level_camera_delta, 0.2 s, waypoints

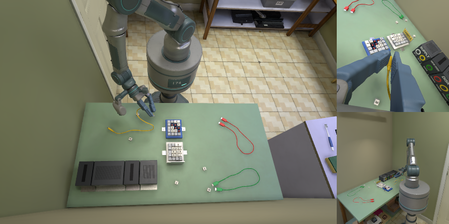R -35 870 399, 59 60 -53, -63 -7 -77, 8. Base. Camera 1039, 6 90 43, 100 -6 0

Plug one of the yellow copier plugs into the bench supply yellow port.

R496518472497518494492 B500500500
